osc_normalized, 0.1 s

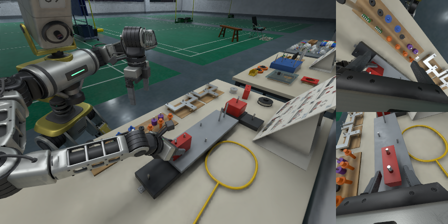R 579 -95 102, 40 66 -64, 87 -50 2, 60. L 403 -8 258, 0 0 -100, 0 100 0, 110. Base. Camera 664 -491 559, -23 78 -58, 96 29 1

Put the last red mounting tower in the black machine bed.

[-0.015, -0.009, 0.081, -0.018, 0.013, 0.014, -0.09, 0.000, 0.000, 0.000, 0.000, 0.000, 0.000, -1.00, 0.000, 0.000, 0.000]
